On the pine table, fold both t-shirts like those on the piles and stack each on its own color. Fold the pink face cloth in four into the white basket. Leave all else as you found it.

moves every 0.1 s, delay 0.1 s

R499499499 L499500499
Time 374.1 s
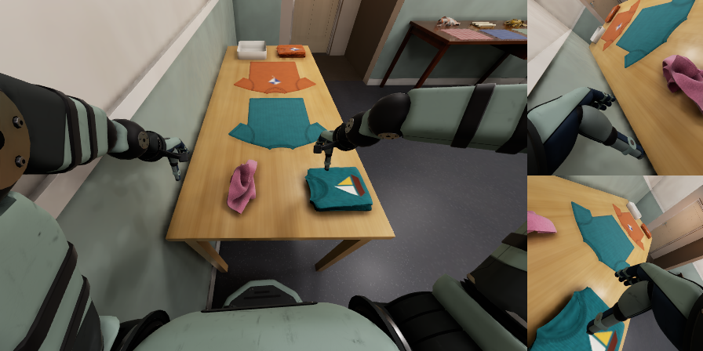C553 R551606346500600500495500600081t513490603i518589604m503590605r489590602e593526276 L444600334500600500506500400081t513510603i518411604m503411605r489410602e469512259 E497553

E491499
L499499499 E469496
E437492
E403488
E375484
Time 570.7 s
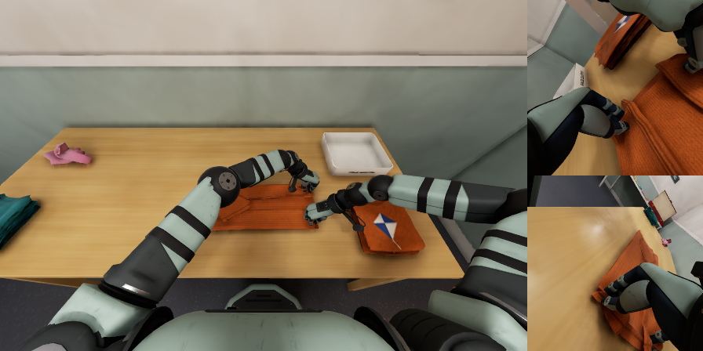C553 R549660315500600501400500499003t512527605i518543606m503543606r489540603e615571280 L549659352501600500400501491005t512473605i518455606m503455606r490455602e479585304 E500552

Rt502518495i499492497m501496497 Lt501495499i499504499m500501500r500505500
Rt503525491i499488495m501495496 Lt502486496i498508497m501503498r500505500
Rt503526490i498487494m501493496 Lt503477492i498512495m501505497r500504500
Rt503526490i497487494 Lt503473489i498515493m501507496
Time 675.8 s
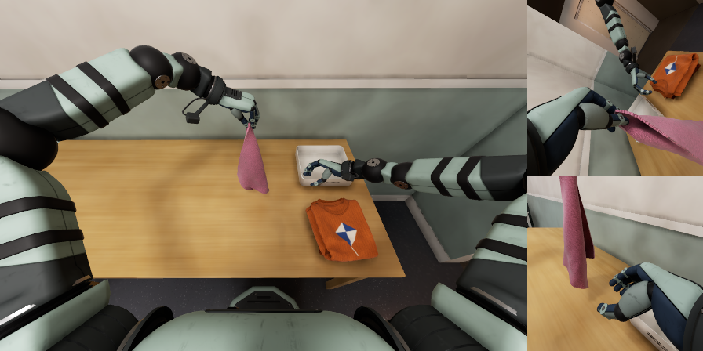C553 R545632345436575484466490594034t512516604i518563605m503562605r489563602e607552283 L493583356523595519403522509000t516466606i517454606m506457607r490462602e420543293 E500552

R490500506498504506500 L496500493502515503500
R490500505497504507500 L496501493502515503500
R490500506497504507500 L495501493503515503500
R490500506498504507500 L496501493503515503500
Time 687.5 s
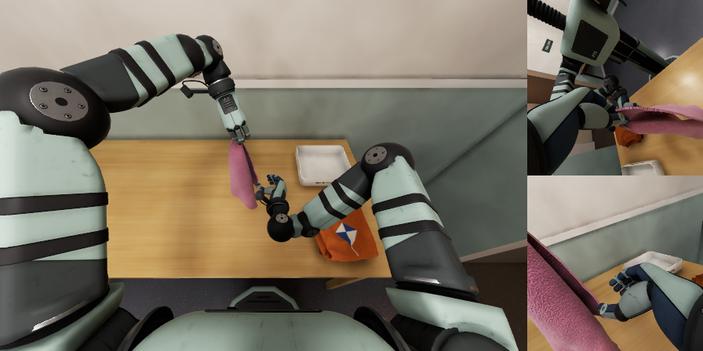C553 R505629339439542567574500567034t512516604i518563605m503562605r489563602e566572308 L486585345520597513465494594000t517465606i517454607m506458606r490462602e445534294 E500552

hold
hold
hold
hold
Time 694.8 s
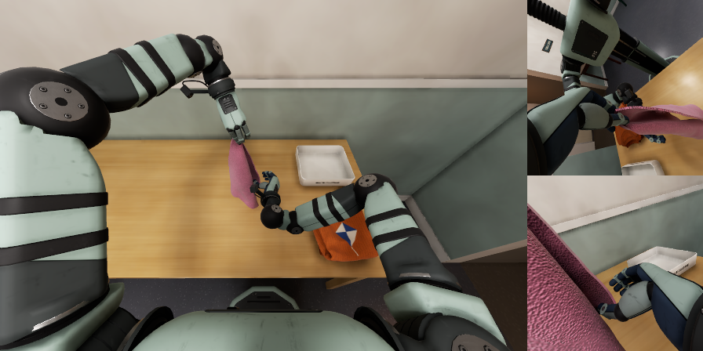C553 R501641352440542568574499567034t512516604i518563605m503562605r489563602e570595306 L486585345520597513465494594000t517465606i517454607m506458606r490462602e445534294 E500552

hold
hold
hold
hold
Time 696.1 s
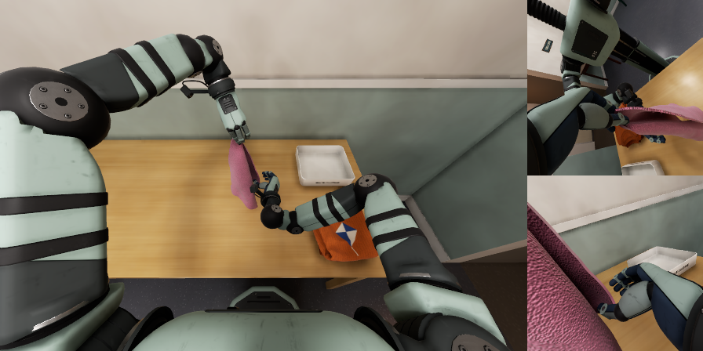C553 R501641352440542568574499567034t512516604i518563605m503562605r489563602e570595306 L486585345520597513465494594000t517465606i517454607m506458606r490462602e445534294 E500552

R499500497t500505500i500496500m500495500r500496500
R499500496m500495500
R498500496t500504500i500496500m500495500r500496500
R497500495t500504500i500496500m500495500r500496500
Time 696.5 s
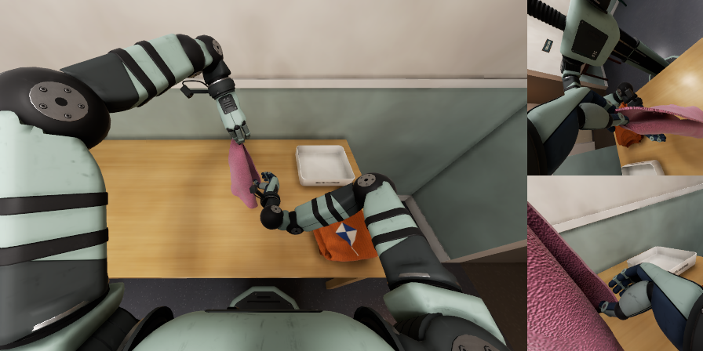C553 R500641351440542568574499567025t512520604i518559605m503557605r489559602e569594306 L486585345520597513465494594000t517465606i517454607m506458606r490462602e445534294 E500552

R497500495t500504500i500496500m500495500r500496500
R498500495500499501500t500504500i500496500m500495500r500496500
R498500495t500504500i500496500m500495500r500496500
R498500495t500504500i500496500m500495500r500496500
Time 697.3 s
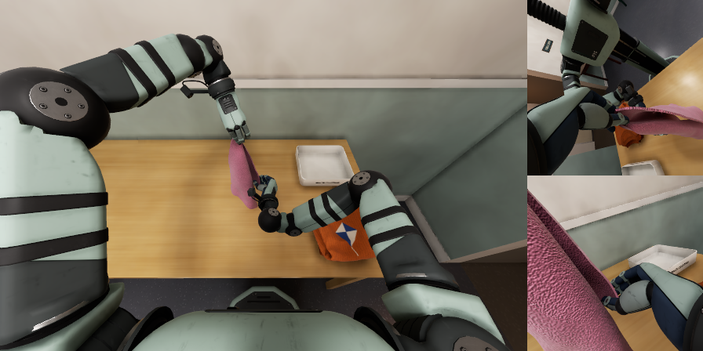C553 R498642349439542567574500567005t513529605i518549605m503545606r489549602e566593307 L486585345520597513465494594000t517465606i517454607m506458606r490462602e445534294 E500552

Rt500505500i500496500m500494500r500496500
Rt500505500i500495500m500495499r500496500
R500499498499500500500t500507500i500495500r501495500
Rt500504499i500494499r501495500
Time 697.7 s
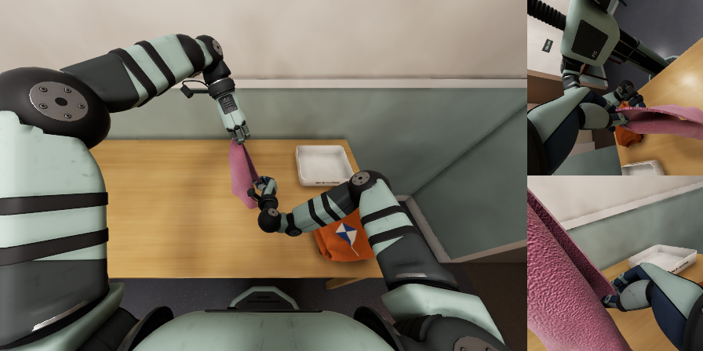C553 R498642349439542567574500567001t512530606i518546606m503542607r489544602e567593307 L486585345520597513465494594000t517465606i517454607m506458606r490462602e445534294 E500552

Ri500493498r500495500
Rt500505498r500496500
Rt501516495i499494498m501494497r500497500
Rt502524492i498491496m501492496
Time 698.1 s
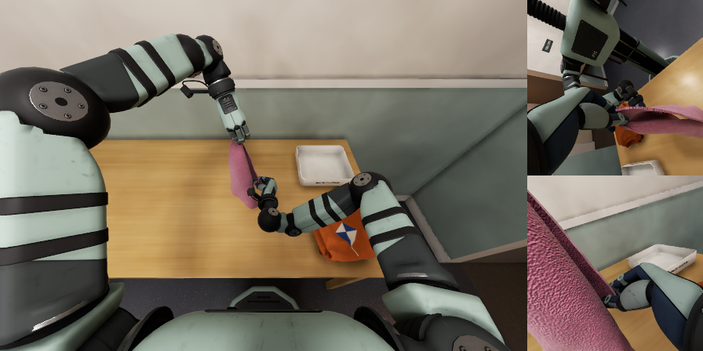C553 R498642349439542567574501567000t513530606i518543606m503542607r490539602e567594307 L486585345520597513465494594000t517465606i517454607m506458606r490462602e445534294 E500552

Rt503530488i498488494m501491495
Ri498487494
hold
hold
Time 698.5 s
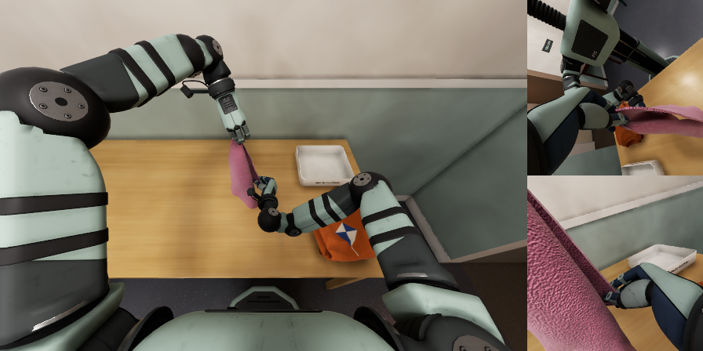C553 R498642349439542567574501567000t512534605i515545606m501541606r490538602e567594307 L486585345520597513465494594000t517465606i517454607m506458606r490462602e445534294 E500552

hold
hold
hold
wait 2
R502499497500499499500 L498499497
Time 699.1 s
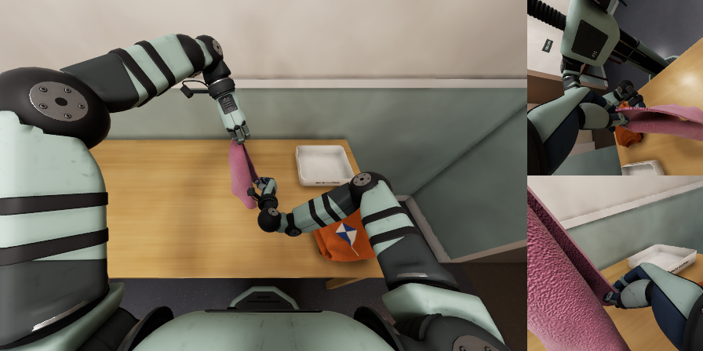C553 R498642349439542567574501567000t512534605i515546606m501541606r490538602e567594307 L486585345520597513465494594000t517465606i517454607m506458606r490462602e445534294 E500552

R504497497500498497500 L496500497
R507495496499497494500 L494500496501501501500
R508493495499496492500 L493500495
R510493495499494491500 L492500495501501502500
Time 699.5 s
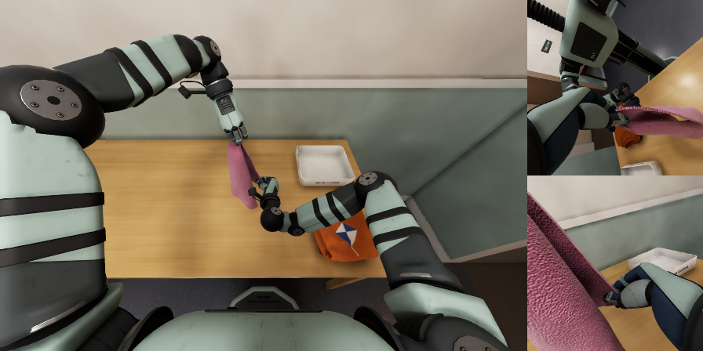C553 R501640348440548564571496570000t512534605i515546606m501541606r490538602e572592306 L484585344520597514466493594000t517465606i517454607m506458606r490462602e443532293 E500552

R510491495498493491500 L490501495500501502500
R511492494498494491500 L490502495500502502500
R510491494498494490500 L491502495500502502500
R509491495498493490500 L491503495501501502500
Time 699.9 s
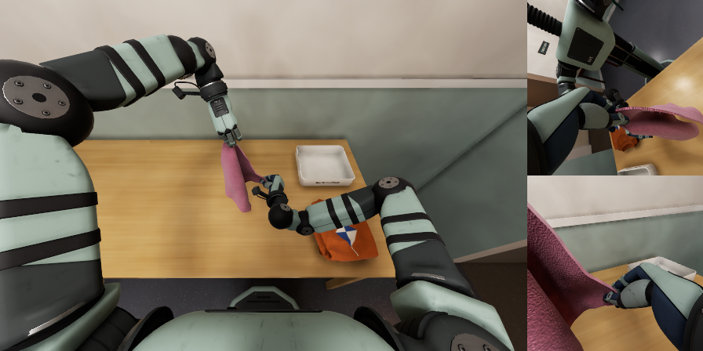C553 R505637346442559555562488578000t512534605i514546606m501541606r490538602e583596302 L479587343517598514469492595000t517465606i517454607m506459606r490462602e442531291 E500552

R509492494498493490500 L491503495501501502500
R509490494499494491500 L491503494501501502500
R508489494499494491500 L491504495500501502500
R508490494498493490500 L491505495500501502500
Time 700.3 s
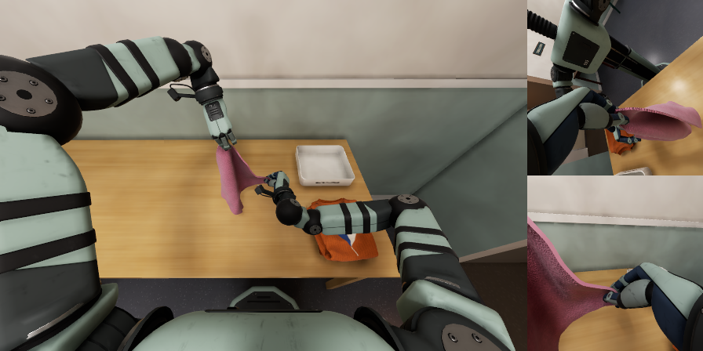C553 R508634345445567549554483583000t512534605i514546606m501541606r490538602e592606294 L476588342515598514470491595000t517465606i517454607m506459606r490462602e441529290 E500552

R508491494498493490500 L491505495501502502500
R508490495499494490500 L492505495501502502500
R507489495499494490500 L492505495501501502500
R507489495498494490500 L493506495500501502500
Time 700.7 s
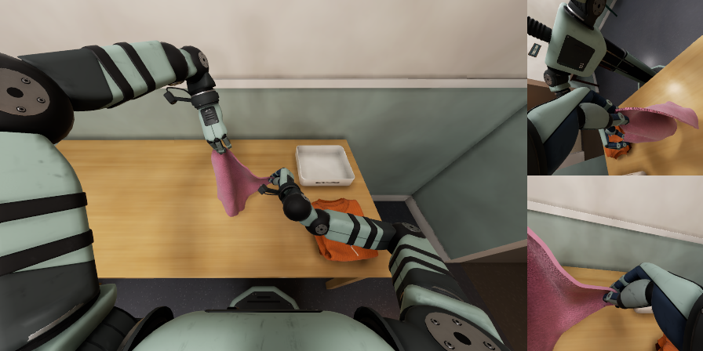C553 R512630343452578541541479589000t513534605i514546606m501541606r490538602e592623282 L472591340512598515472489595000t517465606i517454607m506459606r490462602e441527288 E500552

R507490495498494491500 L493507496500501502500
R506489496499494491500 L493507496501502502500
R506490496499494490500 L493507495501502502500
R506489495499494490500e484509498 L494507495501501502500
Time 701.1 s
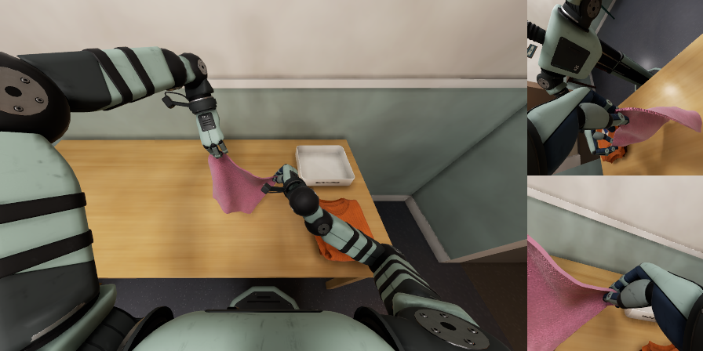C553 R515626341458584536531476592000t513534605i514546606m501541606r490538602e584635275 L469594339510598515475488596000t517465606i517454607m506459606r490462602e442526287 E500552

R506490494498494490500e487504503 L494508495500501502500
R505490495498494489500e489500506 L494509495500501502500
R504489495498494489500e491497509 L495509495501502502500
R503489495498494490500e493494511 L495509496501501502500
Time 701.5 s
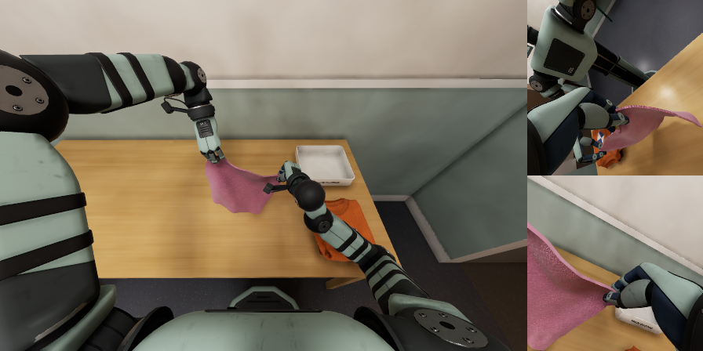C553 R518622339470591529518475595000t513534605i514546606m501541606r490538602e580635277 L467598337507598516477486596000t517465606i517454607m506459606r490462602e443526287 E500552

R503489494498494490500e493495510 L495509495501501502500
R503489494498494490500e491496509 L495510495500501502500
R503490494498494490500e490497509 L496510495500502502500
R503489494498493490500e490496509 L497511495501502503500
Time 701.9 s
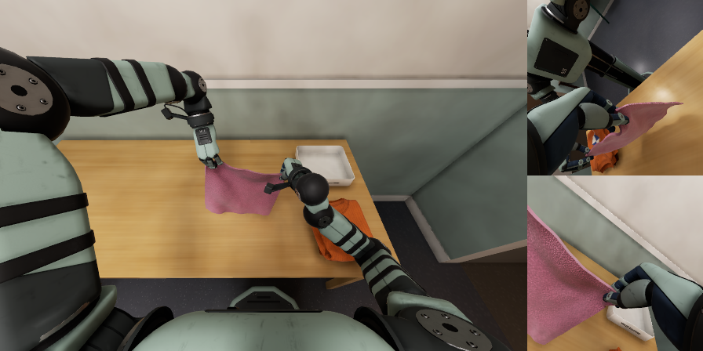C553 R520618337481595524505477597000t513534605i514546606m501541606r490538602e577633281 L465603336505599516479485597000t517465606i517454607m506459606r490462602e444525287 E500552

R502489495498493490500 L497510496
R502489494498494490500 L498510496501501502500
R501490494498494490500 L498511495500501502500
R501490495498494491500 L498511495500501502500
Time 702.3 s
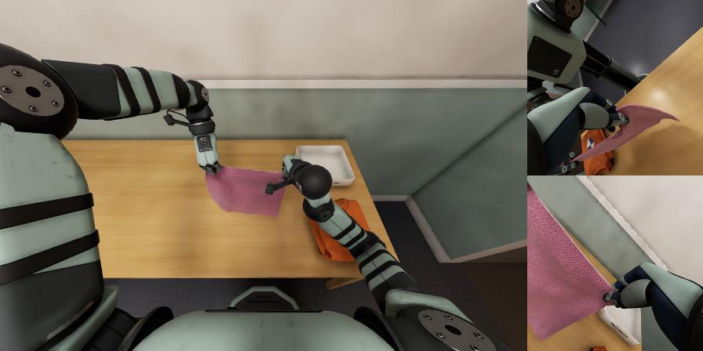C553 R520615335491598520494479598000t513534605i514546606m501541606r490538602e574630285 L464607335502599517481484597000t517465606i517454607m506459606r490462602e446525287 E500552

R500490495498494492500 L498510496501501502500
R499490495500496494500e479507499 L499507497e509503503
R501493496501497497500e469518489 L499504497500501501500
Re475516488 L499502497
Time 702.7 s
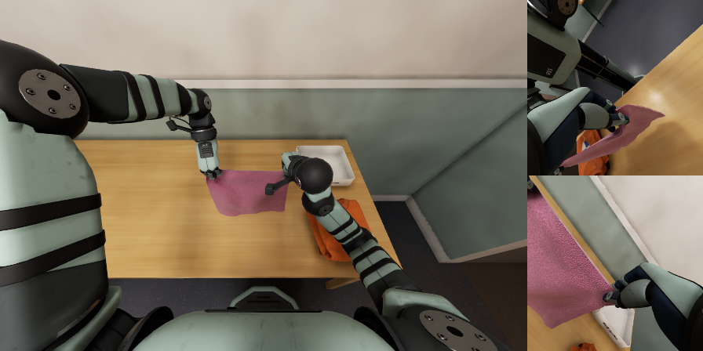C553 R521611334498598519486481597000t513534605i514546606m501541606r490538602e566632285 L463610334500599517483483597000t517465606i517454607m506459606r490462602e449526287 E500552

hold
hold
hold
R501499499
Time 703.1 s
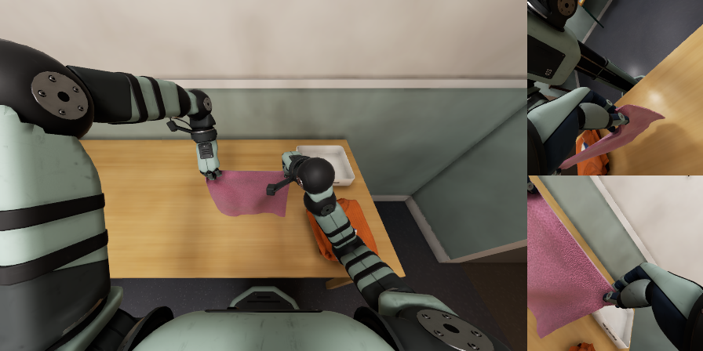C553 R521611334498598519486481597000t513534605i514546606m501541606r490538602e564634284 L463610334500599517483483597000t517465606i517454607m506459606r490462602e449526288 E500552

hold
R500501499500500499500 L500499499
R500503500499500498500 L501499499
hold
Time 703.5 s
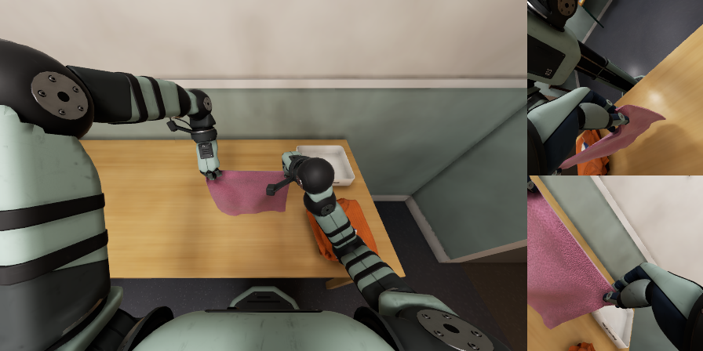C553 R521612334500598518486482597000t513534605i514546606m501541606r490538602e564634284 L464610334500599517483483597000t517465606i517454607m506459606r490462602e449526288 E500552

hold
hold
hold
hold
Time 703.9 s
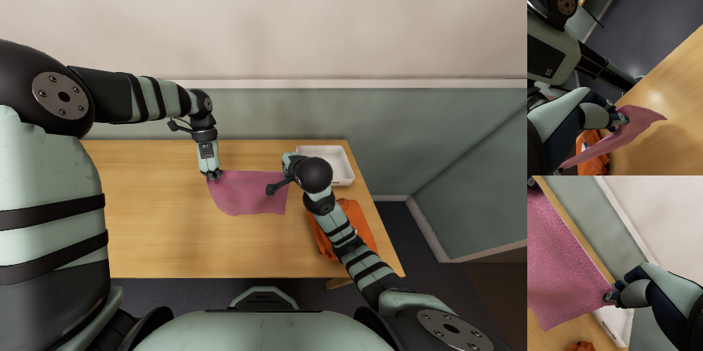C553 R521612334500598518486482597000t513534605i514546606m501541606r490538602e564634284 L464610334500599517483483597000t517465606i517454607m506459606r490462602e449526288 E500552

hold
hold
R500500499
hold
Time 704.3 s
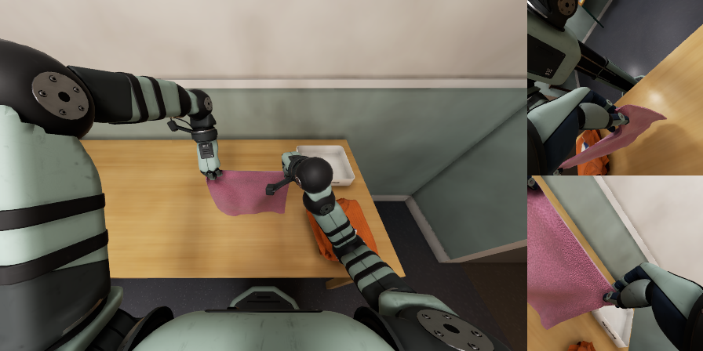C553 R521612334500598518486482597000t513534605i514546606m501541606r490538602e564634284 L464610334500599517483483597000t517465606i517454607m506459606r490462602e449526288 E500552

hold
hold
hold
hold
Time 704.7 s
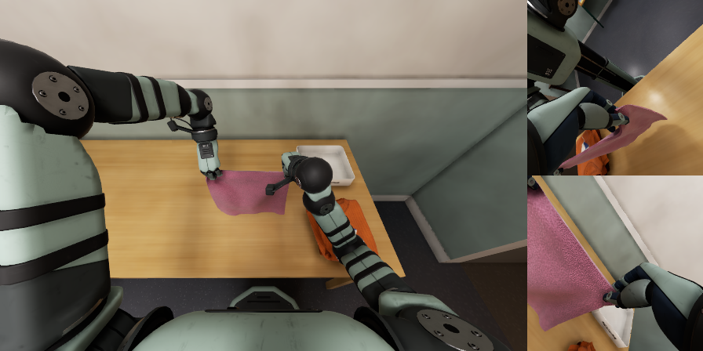C553 R521612334500598518486482597000t513534605i514546606m501541606r490538602e564634284 L464610334500599517483483597000t517465606i517454607m506459606r490462602e449526288 E500552

hold
hold
hold
hold
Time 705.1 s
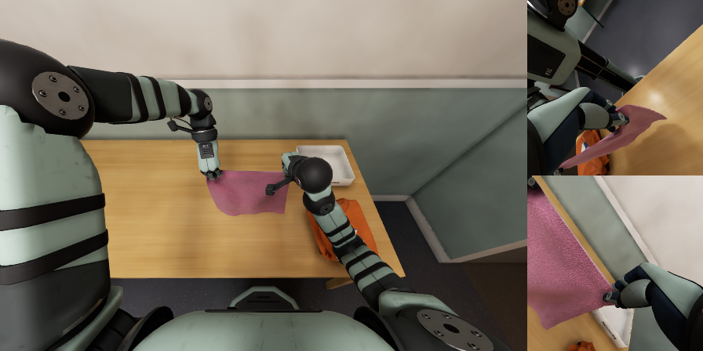C553 R521612334500598518486482597000t513534605i514546606m501541606r490538602e564634284 L464610334500599517483483597000t517465606i517454607m506459606r490462602e449526288 E500552

hold
R500500497501500500500 L500500497502500500500
R500501496503500500500 L499502496503500500500
R500503494505501500500e517500496 L500504494505500500500
R500506493507501500500e524498496 L500506493507500500500
R500507494508500500500e529497495 L500507493509500500500
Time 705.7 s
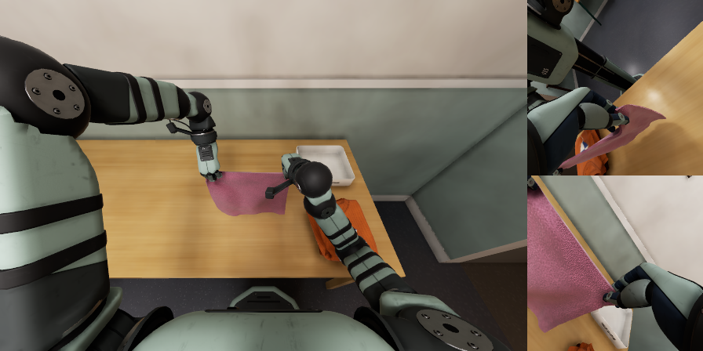C553 R521613333500597523486477596000t513534605i514546606m501541606r490538602e571634282 L464612333501597522483478596000t517465606i517454607m506459606r490462602e451523285 E500552

R500508495509500500500e529496494 L500508494509500500500
R500508496509500500500e532492495 L499509496510500500500
R500509496509500501500e533488497 L499510497510500500500
R499509497509500501500 L499510497510500500500
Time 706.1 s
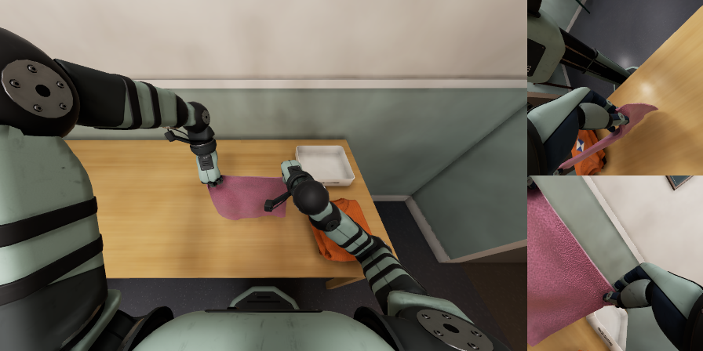C553 R521617332500593537487464592000t513535605i514546606m501541606r490538602e584630281 L463616332501593537483464592000t517465606i517454607m506459606r490462602e453520281 E500552

R499509497509500500500 L499510497509500501500
R499510498507500500500 L499510498507500501500
R500511500 L499510501505500500500
R500512504502499500500 L499511505
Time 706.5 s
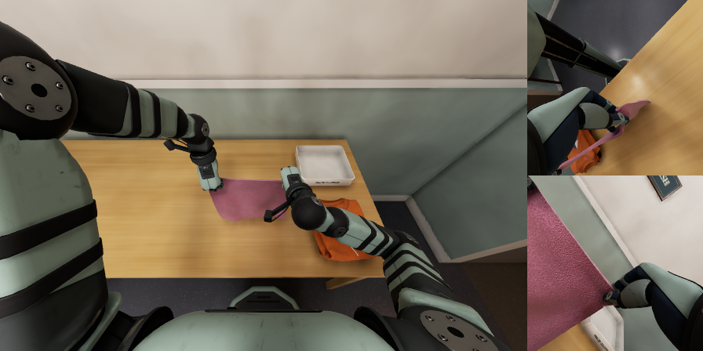C553 R521621332500589546487455588000t513535605i514546606m501541606r490538602e594622282 L463620332500589546483455588000t517465606i517454607m506459606r490462602e455519280 E500552

R499512508502499500500 L499512508502500500500
R499512511502500500500 L500512510502500500500
R499512512 L500512511502500500500
R499512512502500500500 L500512512502500500500
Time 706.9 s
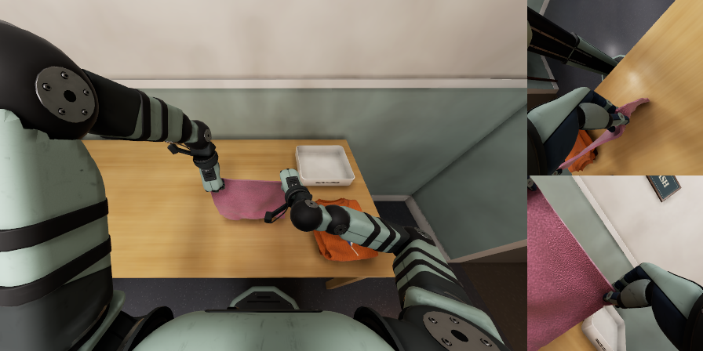C553 R521627336500588548486453587000t513535605i514546606m501541606r490538602e597617283 L463626336500588548483452586000t517465606i517454607m506459606r490462602e456523284 E500552

R499512512 L499512512
R500511512 L499512512502500500500
R499512510501500501500 L500512511
R499512510 L500511510
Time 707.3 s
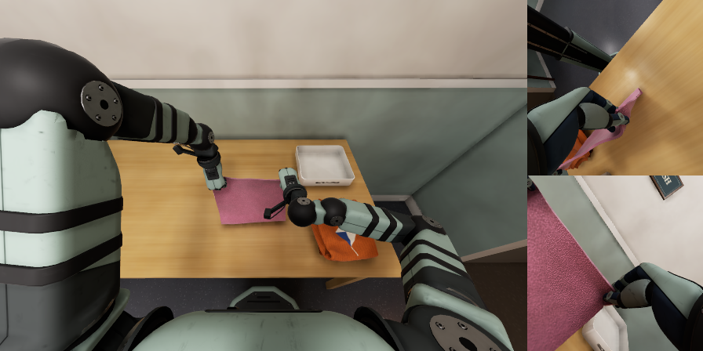C553 R521631341500587549486451586000t513535605i514546606m501541606r490538602e599607288 L463630341500587550483451585000t517465606i517454607m506459606r490462602e457528289 E500552

R500511510500500500500 L500511509
R499512509 L499511509
R500512509 L499511510
R500511510 L500511510
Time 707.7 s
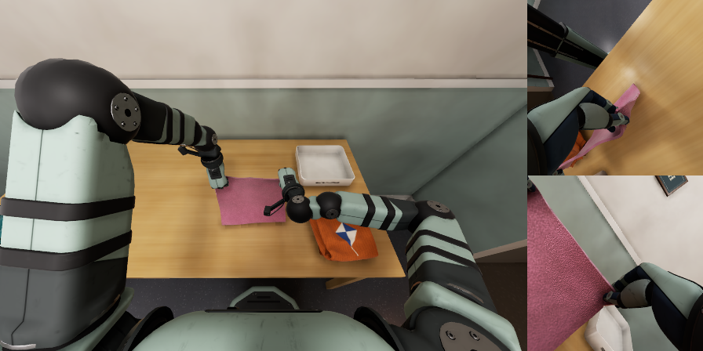C553 R521636346500587550487451586000t513535605i514546606m501541606r490538602e599598293 L463635346500586550483451585000t517465606i517454607m506459606r490462602e457533293 E500552

R499511510 L500512510
R499511510e490480511 L499512510
R500511510e490480511 L499511509
R500511510e491485509 L500511509
